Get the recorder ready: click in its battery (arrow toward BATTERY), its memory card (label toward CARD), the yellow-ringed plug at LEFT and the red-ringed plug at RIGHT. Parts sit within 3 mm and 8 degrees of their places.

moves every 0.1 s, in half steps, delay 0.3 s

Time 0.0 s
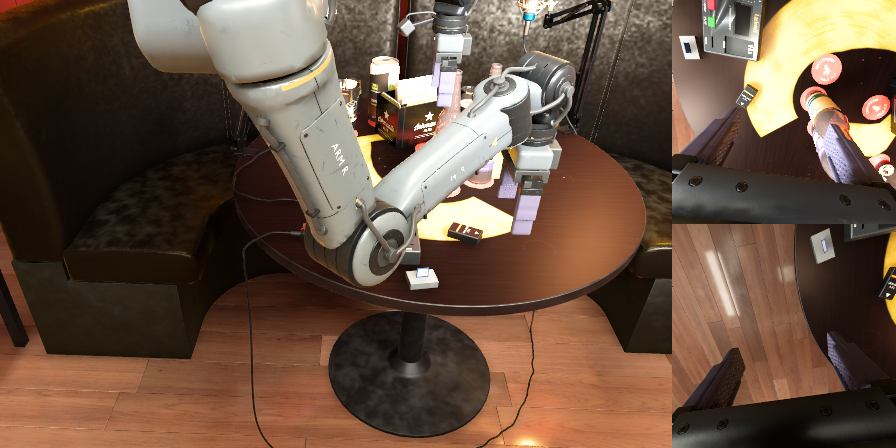C534 R570626449500600500503500600094e506595390 L553614542500600500503500600094e502507579

hold
R502500500500500498500
R512500498499496492500
R530500498495488482500
R548500497492480473500
R564500497490474463500
R572500497489464455500
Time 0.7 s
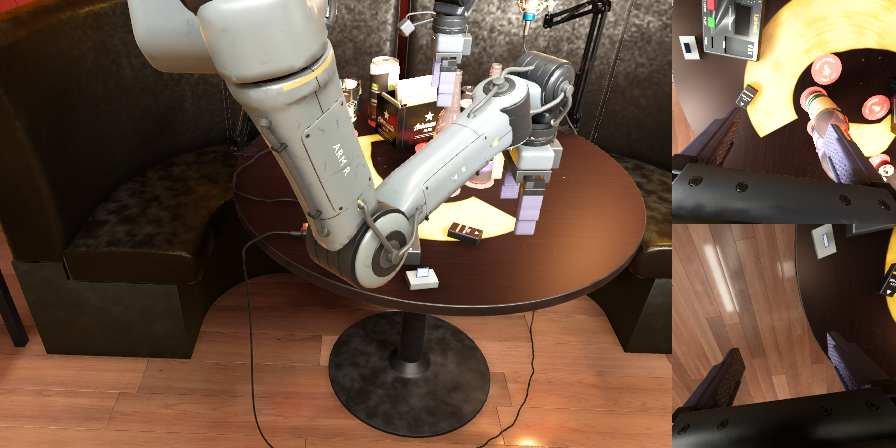C534 R572626448505600499500501600094e506595389 L553614542500600500503500600094e502507579

R575502499489456453500
R573508499489448453500
R564518493486440458500e560464412
R548532481483436466500e563452406
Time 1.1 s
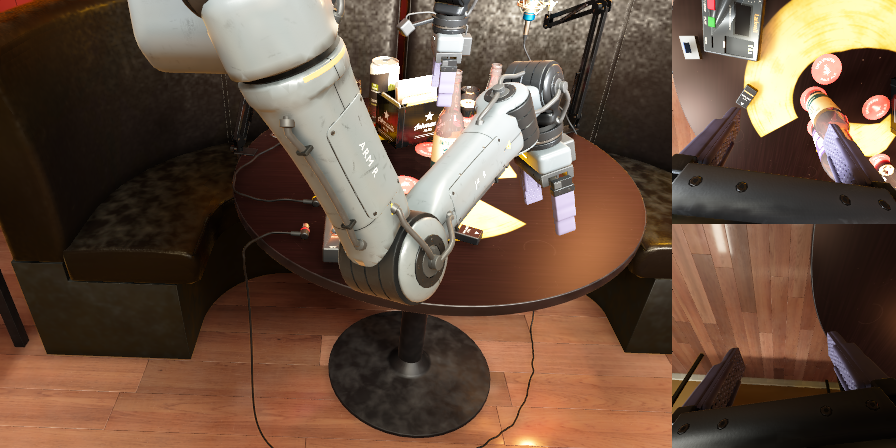C534 R587626448535594496479512597094e515593379 L553614542500600500503500600094e502507579

R532550459483434478500e558442400
R512568431480434491500e549434396
R495580398477440505500e541426397
R480584363474448518500e530420403
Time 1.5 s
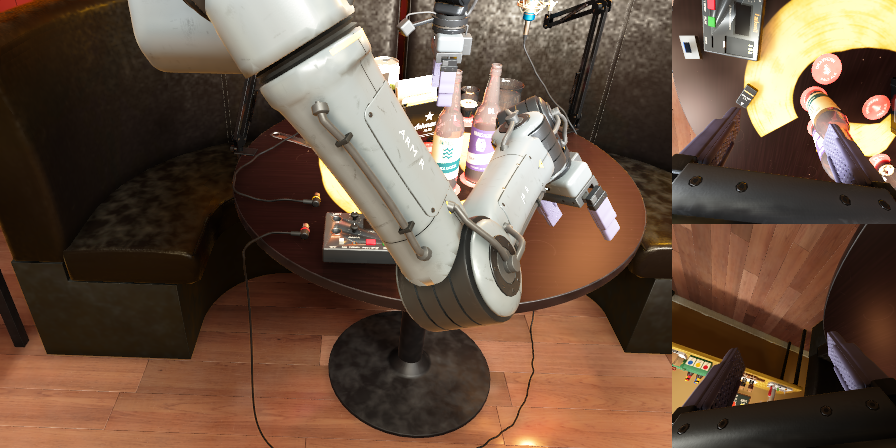C534 R599631445560580508445534576094e529585361 L553614542500600500503500600094e502507579

R465580333476458530500e519418406
R452570313475470538500e509418412
R441552309478482540500e501424423
R434534314480492541500e492428432
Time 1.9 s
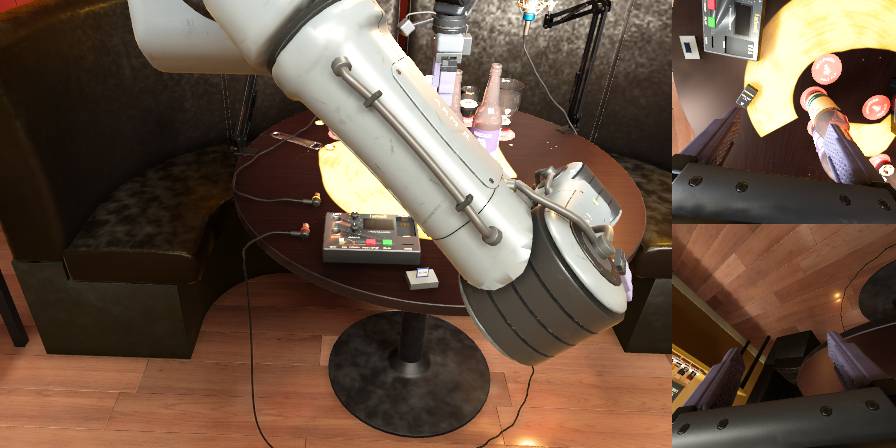C534 R598649420549586517417540539094e538569339 L553614542500600500503500600094e502507579

R432518330483500539500e488438445
R437506360487504534500e487450455
R443498389490506530500e489462467
R456494424493506521500e491472477
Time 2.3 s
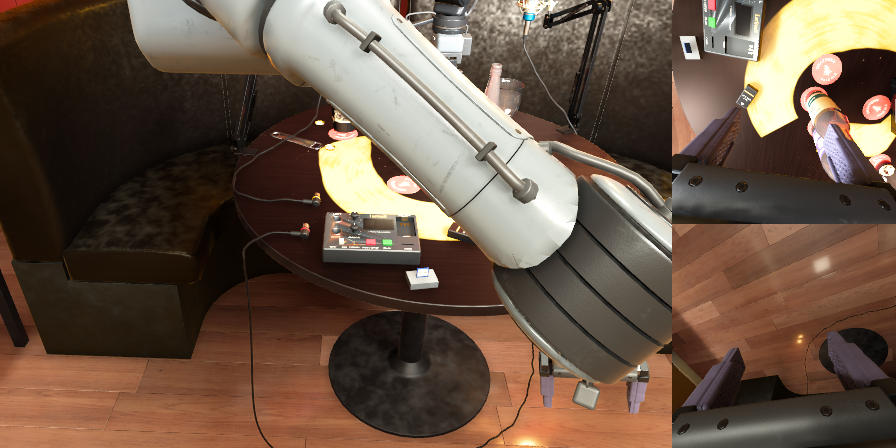C534 R584658379520598507405518524094e538552321 L553614541500600500503500600094e502507579

R475496457496504513500e494484489
R489500483
hold
hold
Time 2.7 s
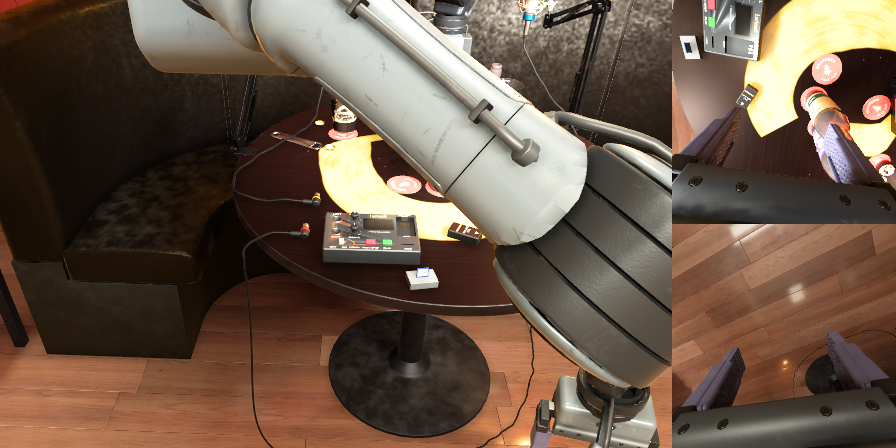C534 R574658357501600500404501527094e535543313 L553614541500600500503500600094e502507579

hold
R500500502
hold
R500500502
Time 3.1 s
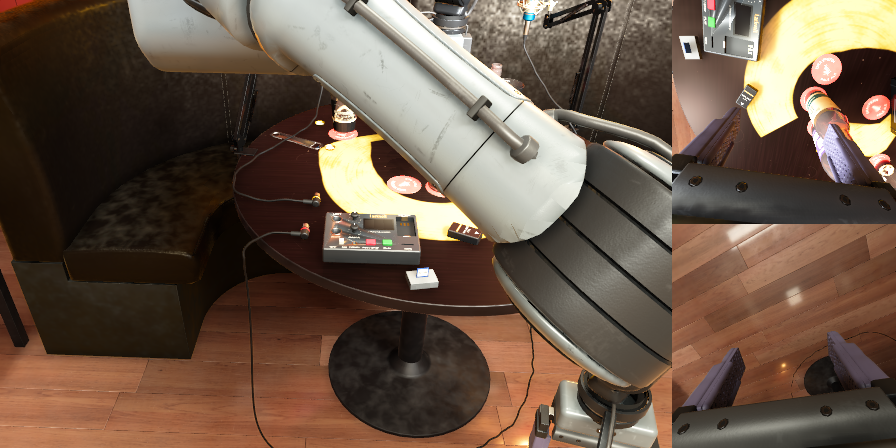C534 R573658356500600500404500528094e535542312 L553614542500600500503500600094e502507579

R500500502
hold
hold
B500500501
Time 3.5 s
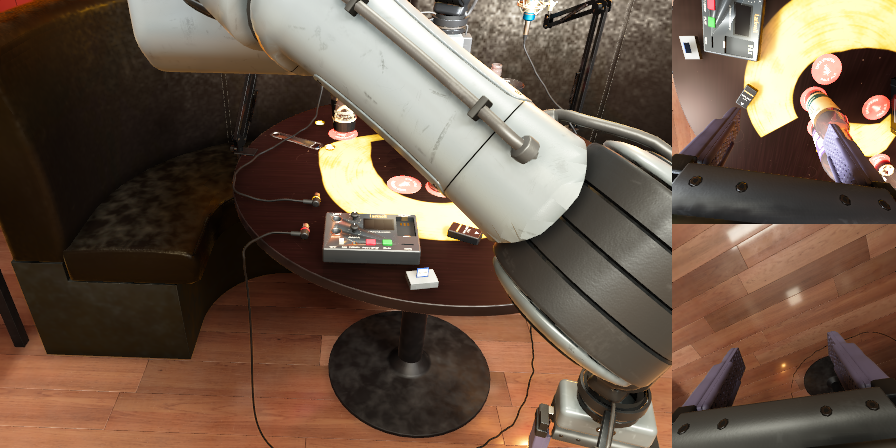C534 R573658356500600500404500528094e535542312 L553614542500600500503500600094e502507579

B500500506
B500500514
B500500522
B500500529
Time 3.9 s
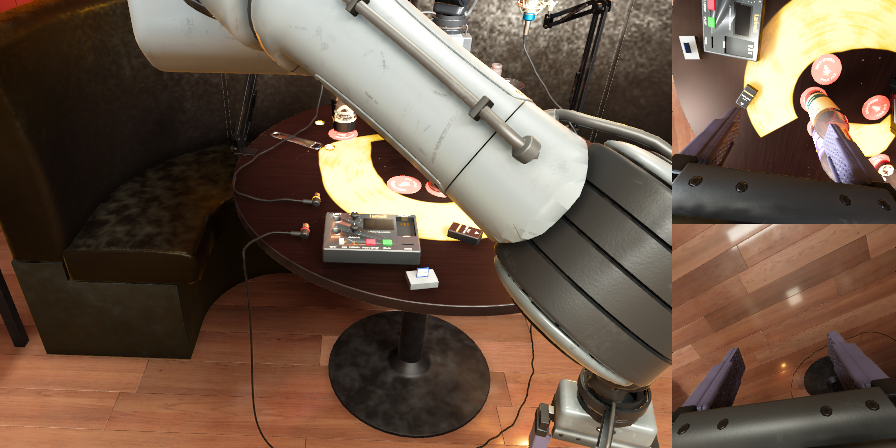C534 R573658356500600500404500527094e535542312 L553614542500600500503500600094e502507579

B500500536
B500500542
B500500549
B500500555
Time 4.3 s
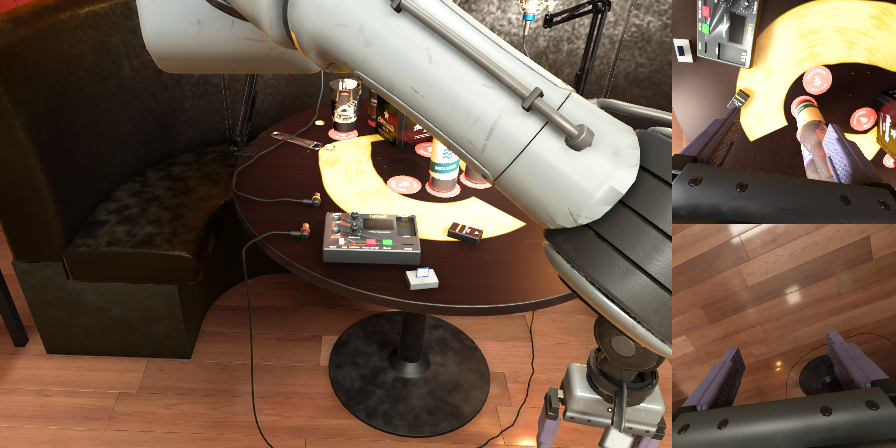C534 R579658364500600500402500520094e543542317 L545614547500600500495500600094e493507580

B500500560
B500500565
B500500569
B500500573
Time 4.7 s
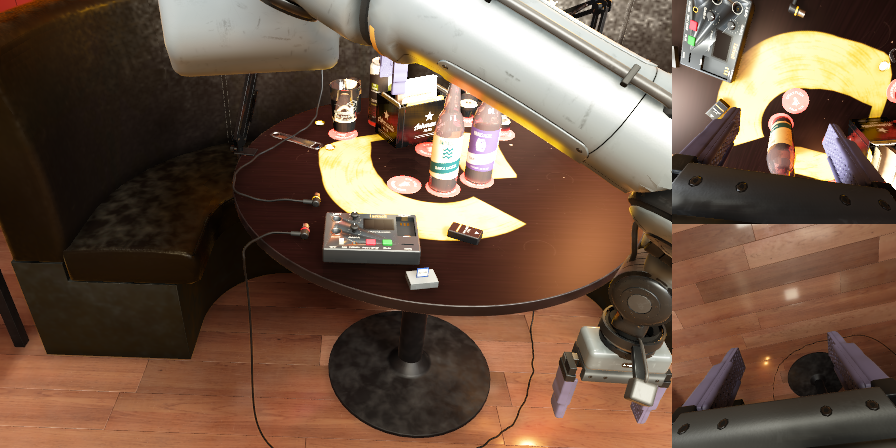C534 R589658382500600500400500504094e559542328 L526614557500600500479500598094e471507581

B500500576
B500500578
B500500580
B500500582
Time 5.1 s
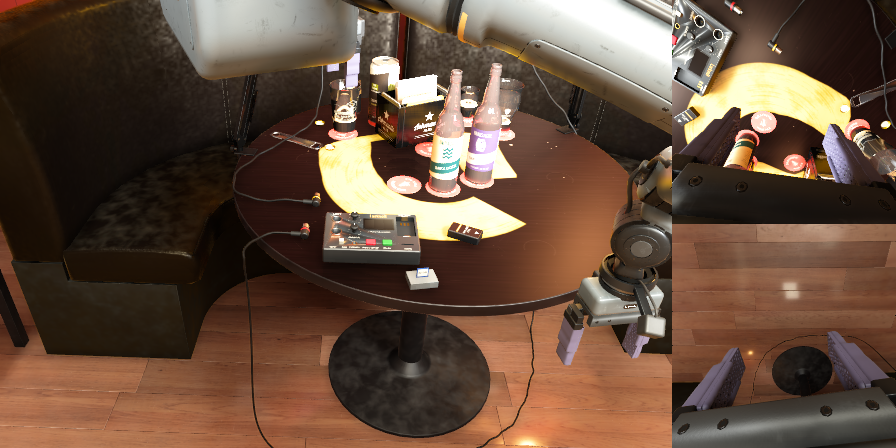C534 R597658408500600500402500482094e580542349 L498614566500600500459500591094e440507578

B500500582
B500500581
B500500580
B500500578
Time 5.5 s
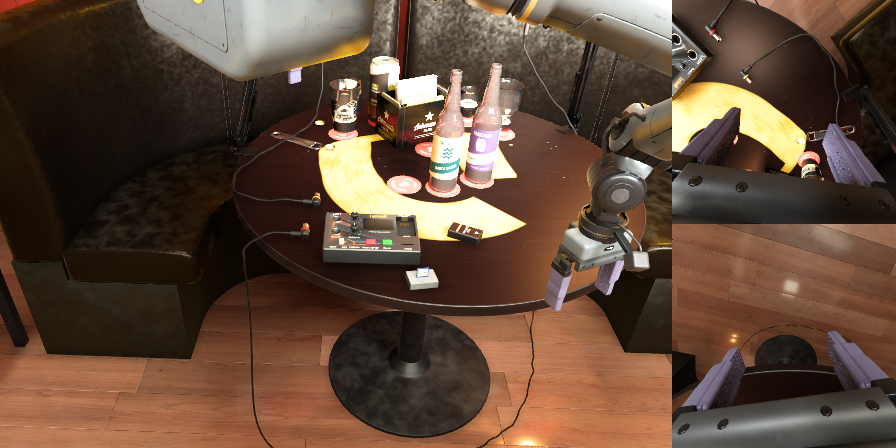C534 R600658440500600500409500458094e598542378 L464614568500600500437500578094e406507565

B500500575
B500500572
B500500568
B500500564
